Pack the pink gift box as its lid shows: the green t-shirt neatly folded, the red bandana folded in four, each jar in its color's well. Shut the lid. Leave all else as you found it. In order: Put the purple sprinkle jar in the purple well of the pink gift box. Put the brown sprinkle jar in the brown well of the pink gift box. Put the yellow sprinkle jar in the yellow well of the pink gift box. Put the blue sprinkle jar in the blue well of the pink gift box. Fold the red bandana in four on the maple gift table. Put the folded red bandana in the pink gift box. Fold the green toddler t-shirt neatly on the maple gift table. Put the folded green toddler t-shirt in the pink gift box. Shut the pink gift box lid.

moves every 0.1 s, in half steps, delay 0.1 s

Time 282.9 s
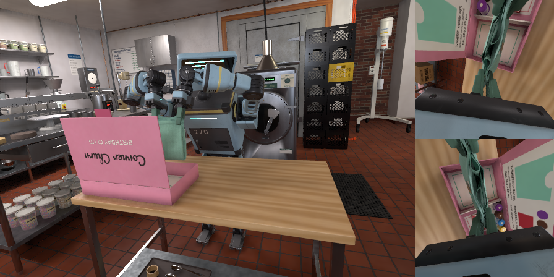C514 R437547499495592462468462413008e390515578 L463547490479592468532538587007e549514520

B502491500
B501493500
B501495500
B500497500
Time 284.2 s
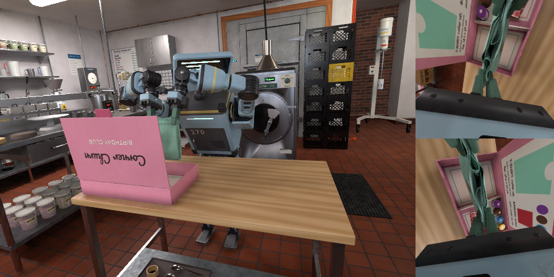C514 R433547500496593463468464412008e387515578 L459547491479593469532536587007e545514520

R510522507518498493500 L508520509518498493500
R510524507521498493500 L508524509521498493500
R510526507523498492500 L510526510523498492500
R508526509524500490500 L507526510524500490500
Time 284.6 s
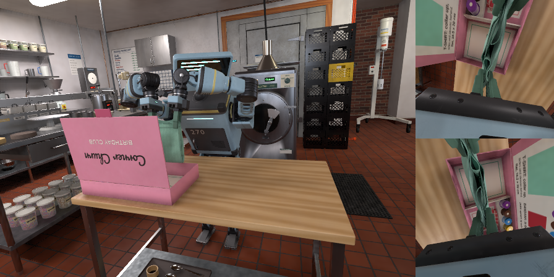C514 R435552502502597478468480408008e389518575 L461552493485598484532520592007e543517519

R506528509523500492500 L504528510523500492500
R503530509521498493500 L504530510521500493500
R503530509521498493500 L504530510521500493500
R504532510523500492500 L503532509523500492500
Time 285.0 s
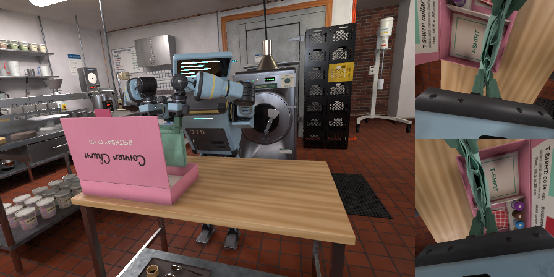C514 R436559504507600494467497405008e392522571 L462558495491600500533503594007e539522518

R501532507521500493500 L501532507521500493500
R500530503518500493500e513514487 L501530504518500493500e484516498
R501526501517500495500 L501528501517500495500e483510500
R500524503514500494500 L500526500514500494500e483514500
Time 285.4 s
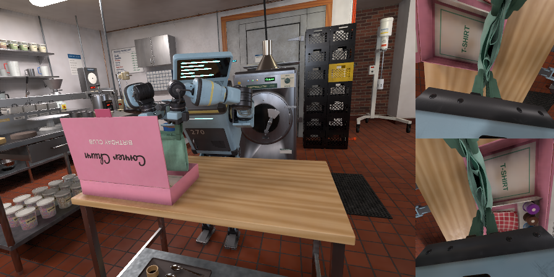C514 R436565505512599509467512406008e395526568 L462565496496599514533488594007e535526517

R500524500513500496500 L500524500513500496500e486522497
R500524500511500497500 L500522500511500497500e487522496
R500524500511500497500 L500522500510500496500e484516498
R500522500510500496500 L500522500510500496500e482514498
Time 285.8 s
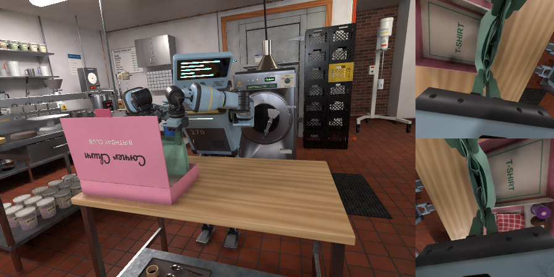C514 R436571505516597518468523408008e397530565 L462571496499597524533478592007e532530516

R499520496510500496500 L499522496511500494500e480516503
R497520491510500496500 L497520491511500497500
R496520487509500497500 L496520487509500497500
R496520484507500499500 L496520484507500496500
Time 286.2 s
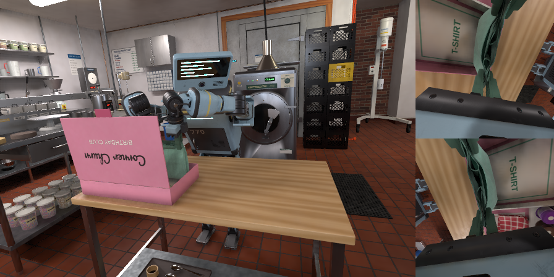C514 R435575503518595524469529410008e401533563 L462575494501595530532471590007e527533517

R493518482 L493518482504500499500
R492516480 L493516482
R493516479 L493516479
R492516477 L492516477497500500500
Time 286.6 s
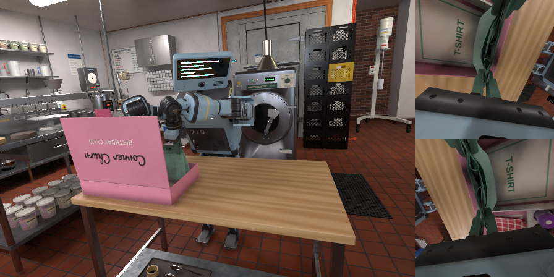C514 R434578499518595526468531410008e407536560 L460578490502595532532469590007e521536518

R490518476497500500500 L490518476
R492518474496500501500 L490518476497500500500
R490522473494500503500 L490522473493500501500
R492524474491500503500 L490524473490500504500
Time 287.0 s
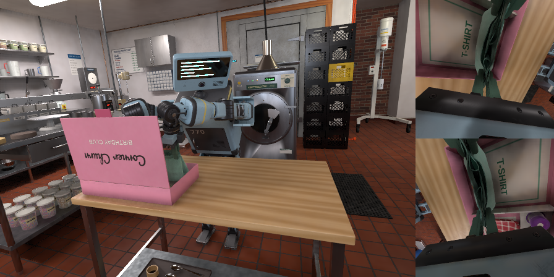C514 R432582494518596523468528409008e415538557 L458582485501596529532472590007e514538521

R490526473486500506500 L492526472487500504500
R490524473483500505500 L490524473483500505500
R492522477486500506500 L490522479483498505500
R495516483487500504500 L495518483489498506500
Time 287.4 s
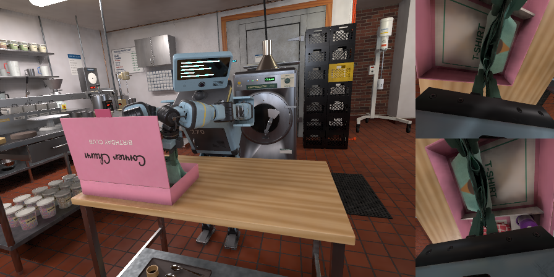C514 R430588488514598513468517407008e413540557 L456588479498598519533483593007e516540520

R499510490 L497510491494500503500
hold
hold
L501500499
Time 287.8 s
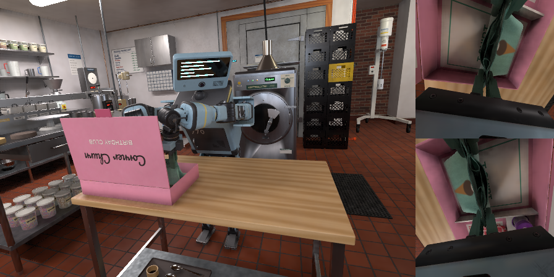C514 R430589487513599510468514406008e412541558 L456589478496599516533486593007e517540519

hold
hold
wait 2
R497508494496500501500 L497506494496500501500
R496516487491502503500 L496514487491500503500
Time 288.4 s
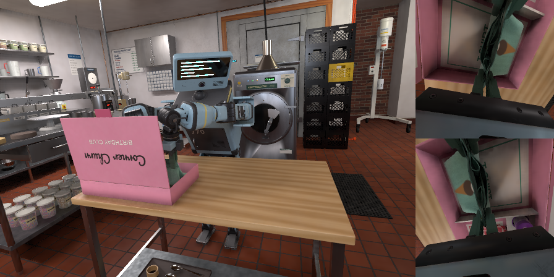C514 R430589487513599510468514406008e411541558 L456589478496599516533486593007e517541519

R493522482490502504500 L496522482489500503500
R492522480487500504500 L495524480487500504500
R493524482486500506500 L492526480487500504500
R492526480486500506500 L492526480487500504500e511504497
